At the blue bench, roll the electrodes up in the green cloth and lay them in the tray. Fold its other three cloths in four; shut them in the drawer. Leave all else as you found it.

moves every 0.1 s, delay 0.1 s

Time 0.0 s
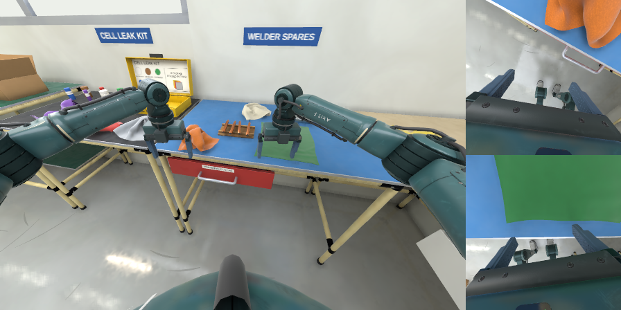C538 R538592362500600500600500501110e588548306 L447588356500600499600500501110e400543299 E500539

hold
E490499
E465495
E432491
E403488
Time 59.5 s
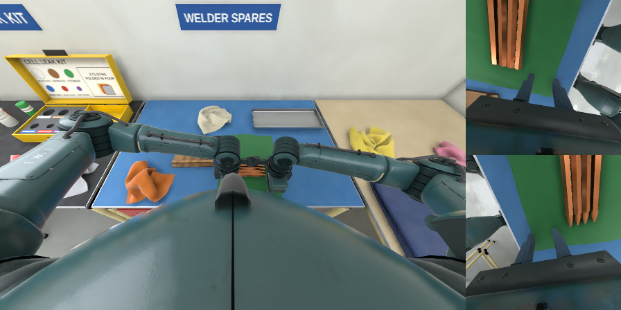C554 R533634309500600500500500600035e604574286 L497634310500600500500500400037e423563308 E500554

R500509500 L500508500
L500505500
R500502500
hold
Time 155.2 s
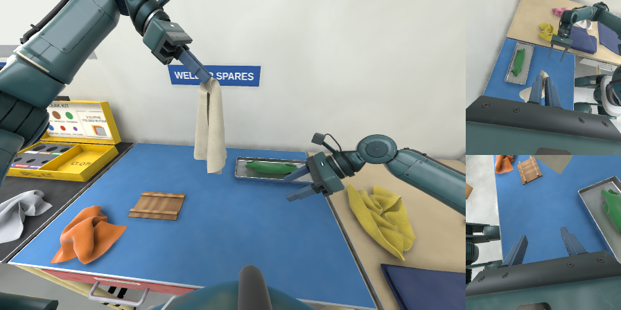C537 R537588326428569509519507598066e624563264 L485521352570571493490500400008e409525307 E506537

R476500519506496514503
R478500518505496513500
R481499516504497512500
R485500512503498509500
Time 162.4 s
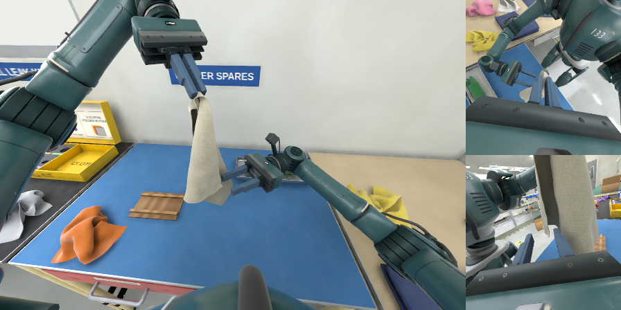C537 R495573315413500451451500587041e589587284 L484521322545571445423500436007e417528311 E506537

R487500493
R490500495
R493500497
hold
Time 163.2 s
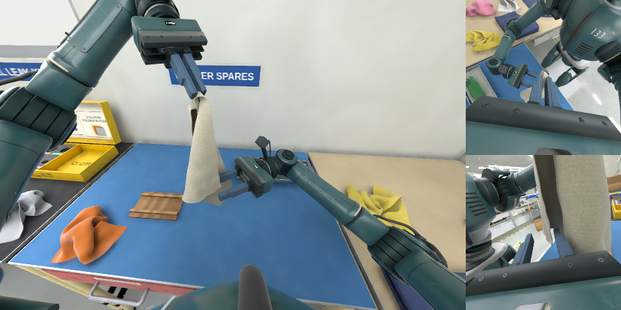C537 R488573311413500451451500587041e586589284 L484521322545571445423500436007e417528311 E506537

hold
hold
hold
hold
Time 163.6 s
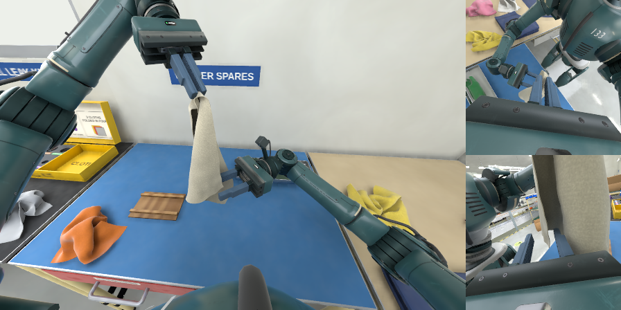C537 R489573311413500451451500587041e586589284 L484521322545571445423500436007e417528311 E506537

hold
hold
hold
hold
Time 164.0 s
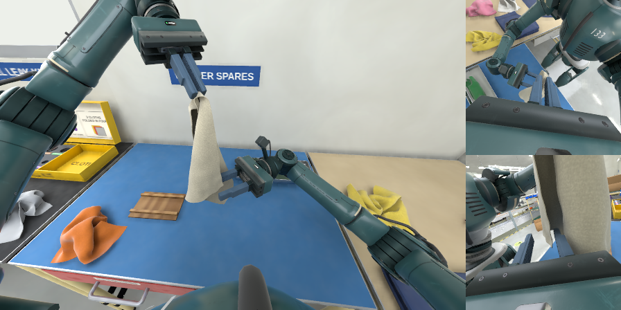C537 R489573311413500451451500587041e586589284 L484521322545571445423500436007e417528311 E506537

hold
hold
hold
hold
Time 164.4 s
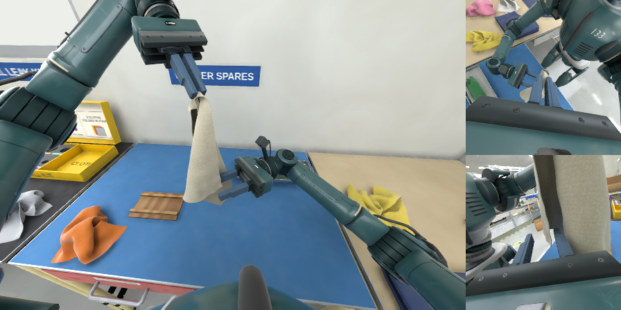C537 R489573311413500451451500587041e586589284 L484521322545571445423500436007e417528311 E506537

hold
hold
R499500501500500500485
R498500501500500500471
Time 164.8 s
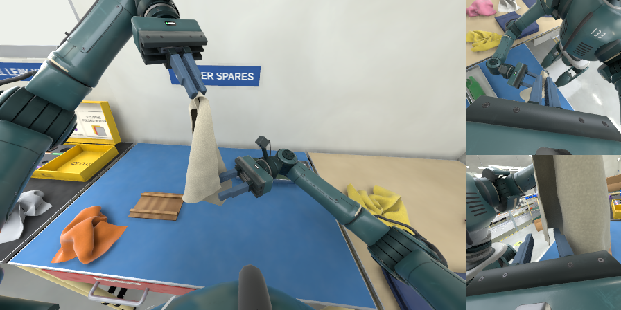C537 R489573311413500451451500587041e586589284 L484521322545571445423500436007e417528311 E506537

R498500501
R498500502500500500472
R498500502
R498500501
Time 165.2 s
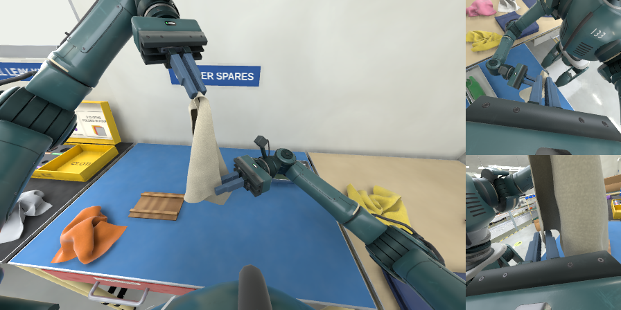C537 R488573312413500451451500587006e585589284 L484521322545571445423500436007e417528311 E506537

hold
R499500501
hold
R500500500
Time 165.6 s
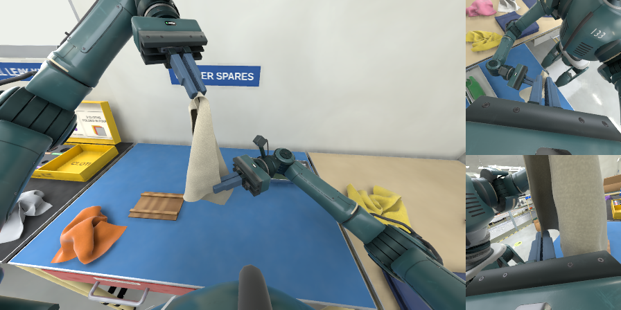C537 R487573312413500451451500587002e585588285 L484521322545571445423500436007e417528311 E506537

hold
hold
hold
hold
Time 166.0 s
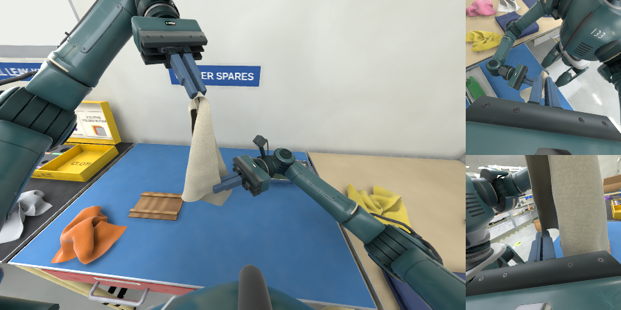C537 R487573312413500451451500587002e585588285 L484521322545571445423500436007e417528311 E506537

hold
R505498500501501497500 L500500500500498500500
R511496501502502494500 L501501501500497501500
R517493502504504491500e523483500 L501501502500495501500
R522491502504505489500e527479499 L501502503501494500500
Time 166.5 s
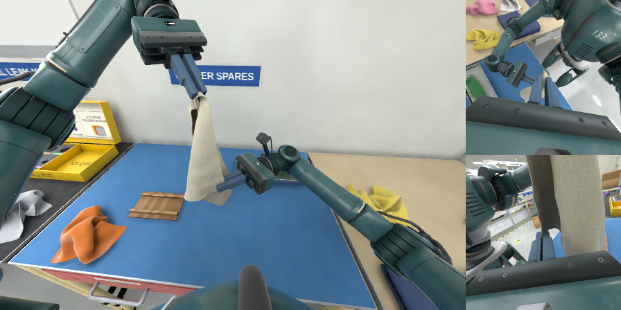C537 R490572312412506453453501588002e587587285 L485521322546571447425500434007e416528311 E506537

R524491502505505488500e527478498 L501503503501493500500
R523491503505505488500e525478498 L501503503500492501500
R522491504504505488500 L501504503500492501500
R522491503504505488500 L501504503501493500500
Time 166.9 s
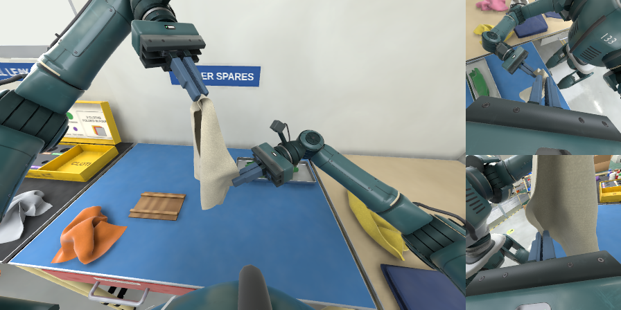C537 R500568314411525461460502592002e599578284 L485523323551572453432500426007e413529310 E506537

R522492503504505488500 L501505503501493500500
R521492503504505488500 L501505503500493500500
R520492504505506487500 L501506503500493500500
R519492504505506487500 L501506503500492501500
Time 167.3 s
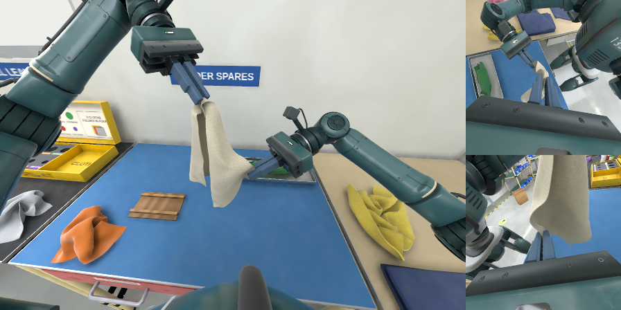C537 R510564316415545472470503595002e608566283 L486525325556572459441500419007e409530308 E506537

R519492504504505488500 L501506503501493501500
R518493504504505488500 L501506503501493500500
R517493505505505488500 L501507503500493500500
R516492505504505487500 L501506503500493501500
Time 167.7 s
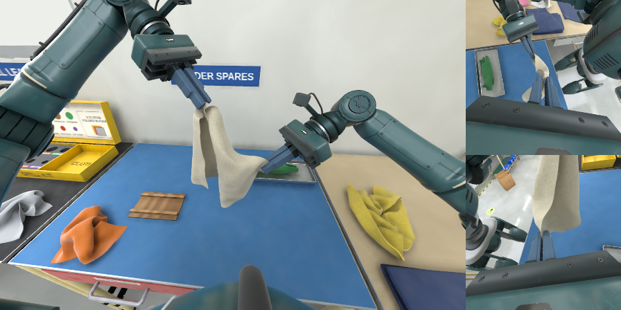C537 R517561317422560480476501597002e611560282 L486527326559573466449500414008e407531307 E506537

R516492505503506487500e504478501 L501507504500493501500
R516493504501506487500e502478502 L501508504501493501500
R515494504500505487500e502478502 L501508503501493501500
R515494505501505487500e499481504 L501509503500492500500e490501494
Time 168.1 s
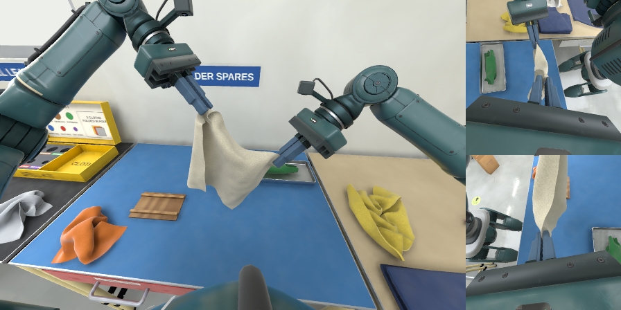C537 R524558319434574488485502599002e613551282 L487531327561574472459500409008e404533306 E506537

R515493505501505487500e497483504 L501510503500492500500e490502494
R514493505500505487500e496482504 L501510503500493501500e493502496
R513494505500506487500 L502512503500493501500
R513493505501506487500 L503512503501493501500
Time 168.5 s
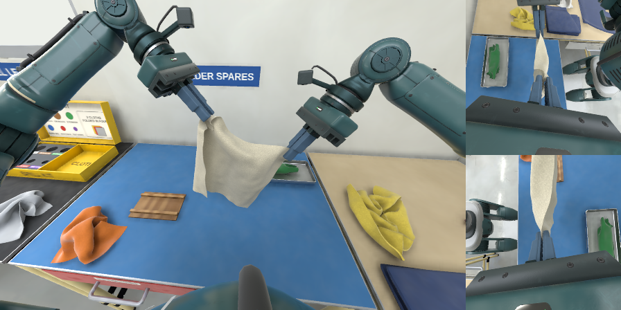C537 R531555322451587494494503600002e612541284 L487536329563575480471500404008e400534303 E506537

R513493505501505486500 L502513503501493501500
R513493505500505486500 L502513503500493501500
R512494506500505487500 L502514503500493501500
R511494506501506487500 L502514503500493501500
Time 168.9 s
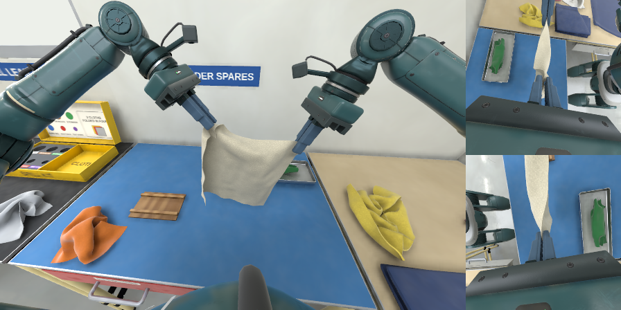C537 R536552324467594498501503600002e610536286 L488541330564576486479500402008e399536302 E506537

R509495505501505488500e494481502 L502513503500493501500
R508495504501504490500e495479500 L502512502500494500500
R506496503500503492500e496481499 L501509502501496500500
R504498502500502495500e497486499 L501506501500497501500
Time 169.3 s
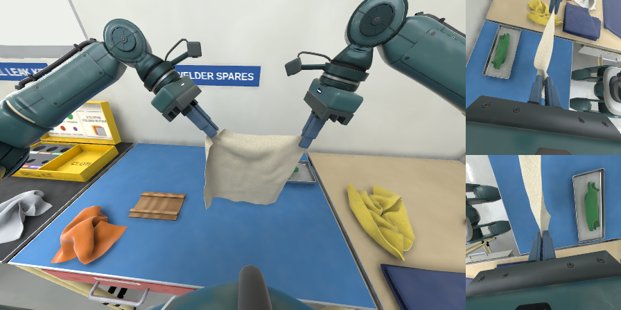C537 R540550326482598501508500600002e607528287 L489546331564576493489500401008e397538301 E506537

R502499502500501497500 L501503501
L501501500500500500500
R500500500 L500500500
hold
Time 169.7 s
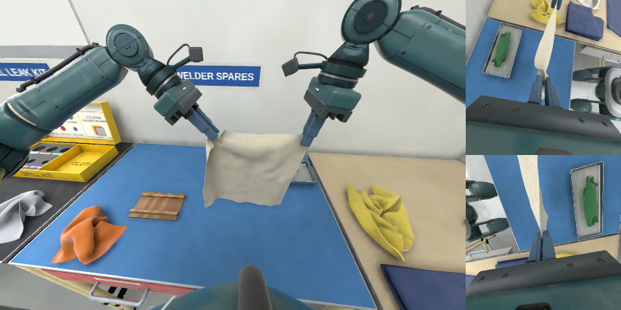C537 R541550326487599501509500600002e606525287 L489548331564577494490500400008e396538301 E506537

hold
hold
hold
hold
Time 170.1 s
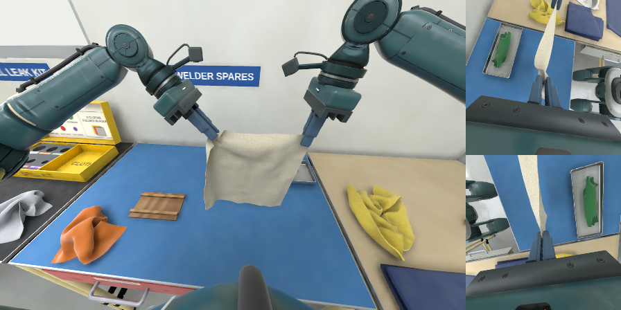C537 R541550326486599501509500600002e606525287 L489547331564577494490500400008e396538301 E506537

hold
hold
hold
hold
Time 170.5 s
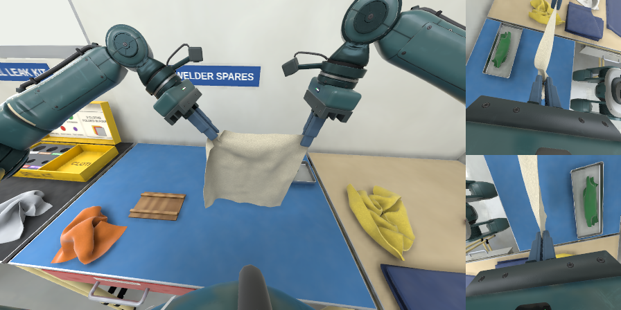C537 R541550326486599501509500600002e606525287 L489547331564577494490500400008e396538301 E506537

hold
hold
hold
hold
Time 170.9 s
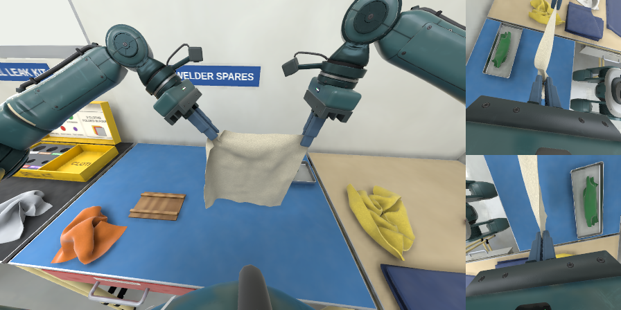C537 R541550326486599501509500600002e606525287 L489547331564577494490500400008e396538301 E506537

hold
hold
R501500494 L501500496500502500500
R503501488 L502501490500504500500
R505502481 L504502484501507501500
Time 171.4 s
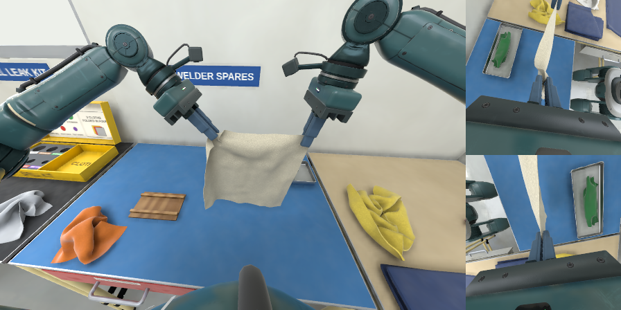C537 R541550325486599501509500600002e607525286 L489547331564577493489500401008e396538301 E506537

R506504477 L504503482501510501500
R505506477 L504505481500511501500
R504508480 L503506482500511501500
R503510482 L502507483500510501500e502499501
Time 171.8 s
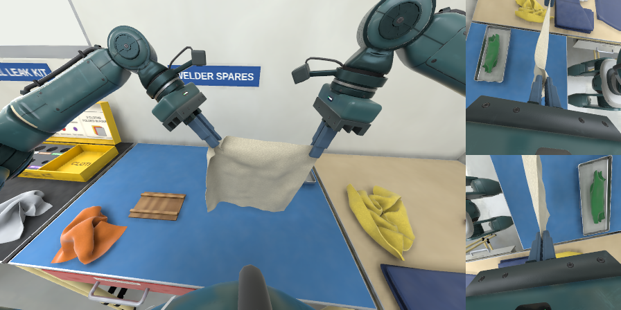C537 R543552317486599501509500600002e612526282 L491549323562577485476501403008e397539302 E506537

R502511484e510503490 L502509484500510501500
R501513486 L501510486500510502500
R499515488 L500511486500510502500
R499519493 L499516488501508502500
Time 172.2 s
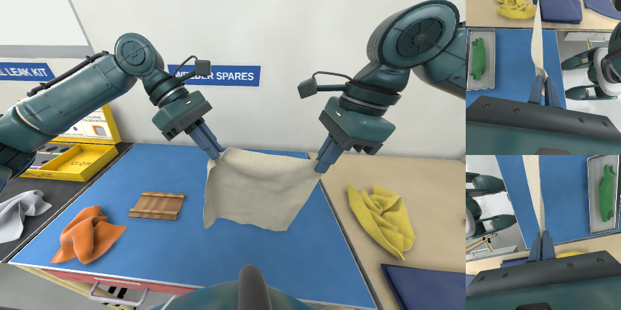C537 R544556310486599501509500600002e616528278 L492552317557579477462500408008e398539302 E506537

R500520498 L499519491501505503500
R501519505 L500520497501502502500
R502517511 L501520504501501502500
R502516516 L501518512
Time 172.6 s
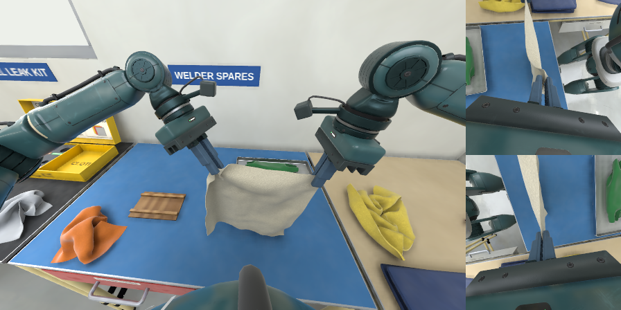C537 R544564309486599501509500600002e617532278 L492560313552581473454500411008e398542302 E506537

R501515519 L501517517
R502516519 L502516519501500501500
R502515517499501500500 L502516519
R502515516 L502516518499499501500
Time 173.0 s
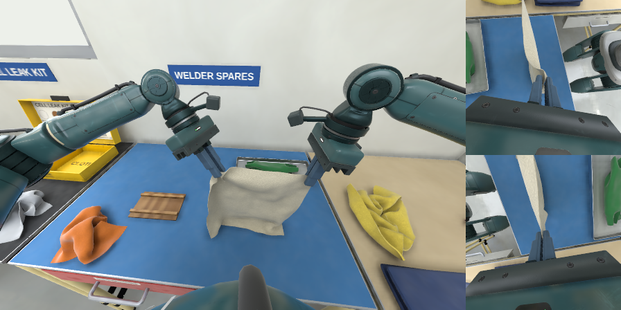C537 R545571316486599501509501600002e616535279 L492567319551582473454500411008e400546303 E506537

R501515516499500500500 L501516518498498501500
R501515516498500501500 L502515517498498501500
R502515516498500501500 L502515517498498501500
R502515515498500500500 L502515517
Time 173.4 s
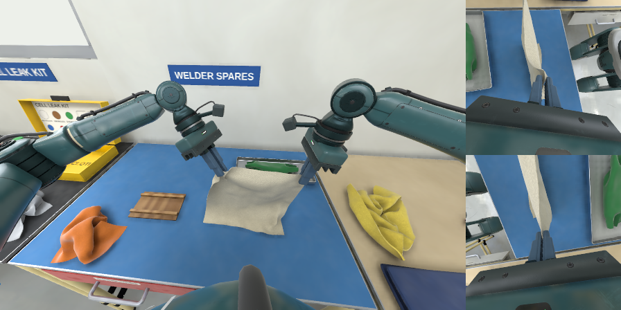C537 R545578323486599498510504599002e614539282 L493574327550582472455497411008e403549305 E506537

R502515516498500500500 L502516517499498501500
R502514516498500500500 L502515517498498501500
R502514516498501500500e493503508 L502514517498498501500
R501514516498501500500e493501507 L501515517499499501500
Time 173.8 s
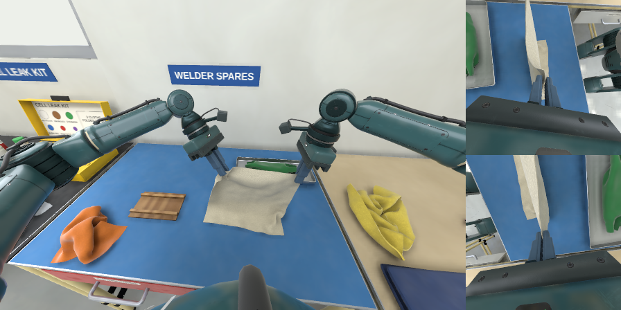C537 R546585330485599494509508599002e611542285 L494581335550582471458493410008e408552308 E506537

R501513516 L501515517499499501500
R502514517498500500500 L502515517498498501500
R502514517 L502514517498498501500
R502514517498500500500 L502514518498498501500e512500505
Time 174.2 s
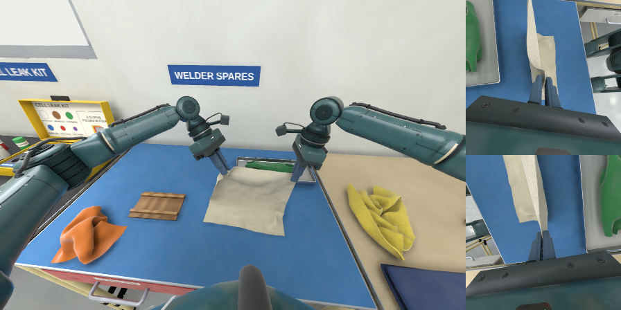C537 R547590337485599491510510599002e608543288 L494587341549582470459491409008e412553309 E506537

R502513517498500500500 L502514518498498501500
R502513517498500501500 L502513518499498501500
R502514517498500501500 L502514518499498501500
R502514517498500500500 L502514519499499501500
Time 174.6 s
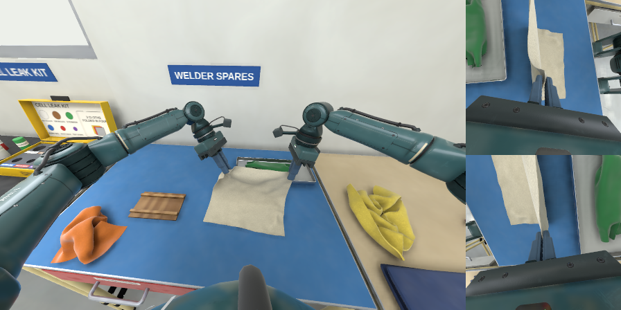C537 R548596344485598488509513599002e603546292 L495593349549581469462487408008e417554311 E506537

R502513517 L502514518498499501500
R501511516499500500500 L502512516498498501500
R501509513498500500500 L501510515499498501500
R501507510 L501508511
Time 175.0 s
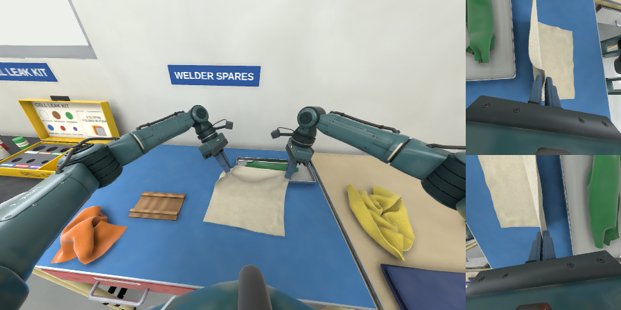C537 R548601351484598485509516598002e597548295 L496599356549581467464484408008e425556314 E506537

R501505507 L501505508
R501503504 L500503504
hold
R500500500
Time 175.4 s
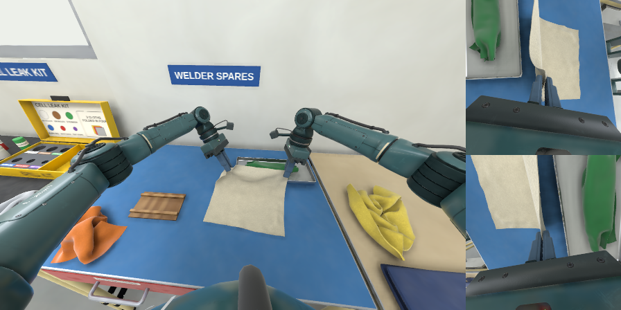C537 R548604354485598484509517598002e594549297 L496601360548581467465484408008e430556314 E506537

hold
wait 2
E496511
L500500500499500500500 E488533
E479553
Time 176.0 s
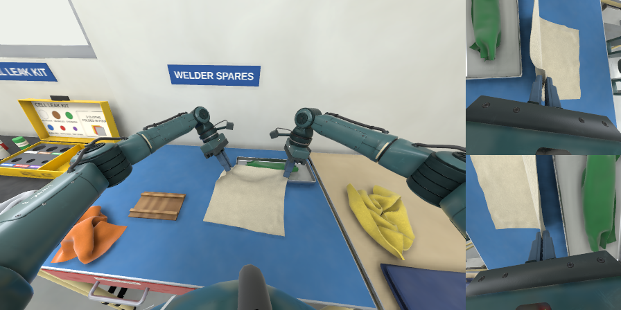C537 R548603354485598484509517598002e593549297 L496601360548581468465484408008e429556314 E505538

E477558
E483542
hold
hold
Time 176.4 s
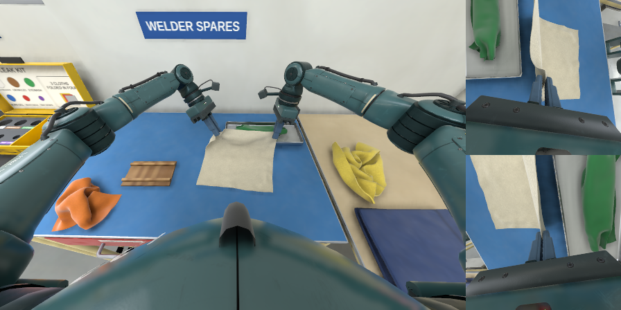C550 R537599361486598483500517599002e587544308 L484596362551581471473483405008e423551310 E500551

hold
hold
hold
hold
R499499496502501500500 L499500498502499501500
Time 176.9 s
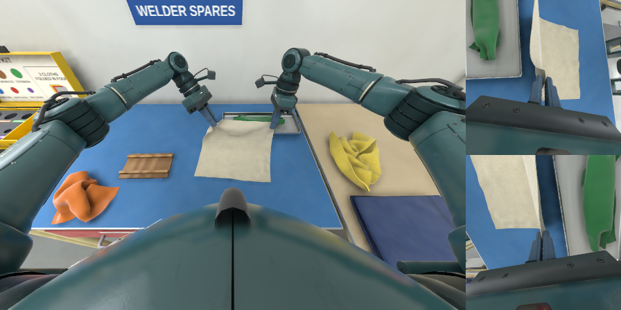C551 R536599361486598483500517599002e587544309 L483596362551581472474483405008e422551310 E500552

R498498491504502500500 L498499495505499501500
R498497486507503500500 L497499491508499501500
R497497483509503500500 L497500488510499501500
R497498481509503500500 L497500486510499501500
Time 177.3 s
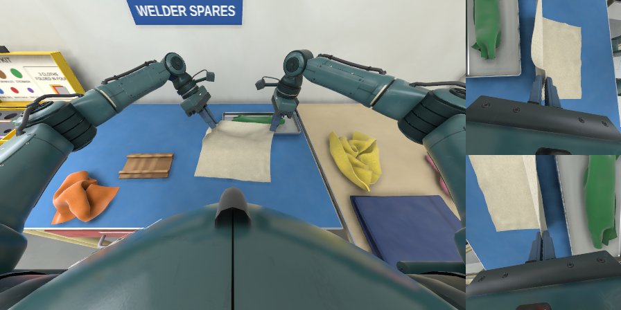C551 R535598357486599492503509600002e592544306 L482596359550584480475491403008e416551308 E500552

R497499481509503499500e521496488 L496500486510499500500e473499487
R497500481510504499500e519495488 L496500487511498500500e474497487
R497499482510503499500 L496500486511498501500
R497501483510502499500 L497501485510498500500
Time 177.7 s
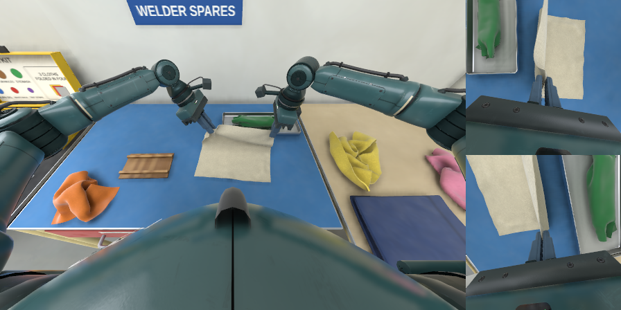C551 R534597348487599509508492599002e603543300 L481596352549587497478509403008e401551301 E500552

R498503483511501499500 L497503485510498499500
R498505483511500498500 L497505485510497499500
R498505483511500498500 L498506485510497500500
R498507484511500498500 L498507485510497500500
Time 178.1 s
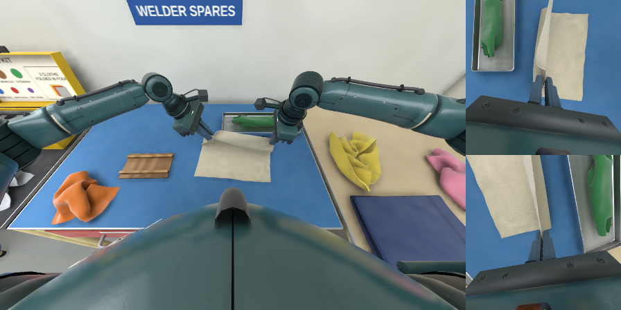C551 R533599342489597523508478597002e607543297 L480598347550586510482522404008e395552296 E500552

R498509484511500498500 L497508485510497499500
R498510484511500497500 L497509484510497499500
R498509485511501497500 L498510485510497499500
R499510485510501498500 L498510486509498499500
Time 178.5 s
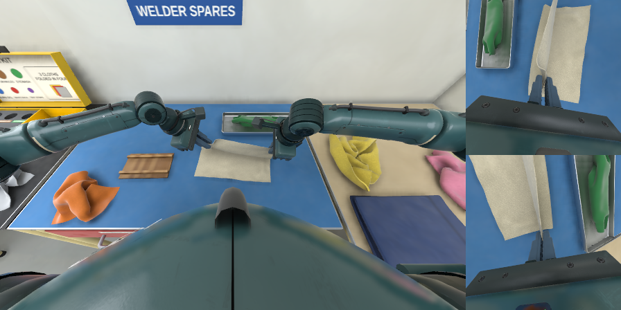C551 R532602335492592539508462592002e609546294 L479601340550583525486536408008e388554289 E500552

R499511485510501498500 L497511486508498500500
R499513486509501497500 L497512486508497500500
R499514487509501497500 L498513486508497500500
R499515486509501498500 L498515487507497500500
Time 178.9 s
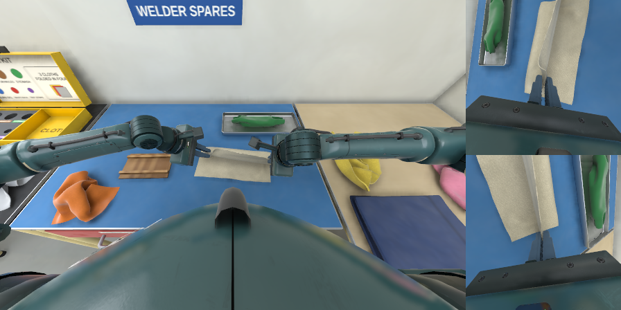C551 R532607329496585552508449585002e609550294 L478606334549579537490548413008e384557283 E500552

R499515486509500498500 L498515488507497499500
R499513488507501498500e493511503 L498513489506498500500
R499512490506501498500 L499512490504498501500
R499509493504501498500 L499509493503499501500
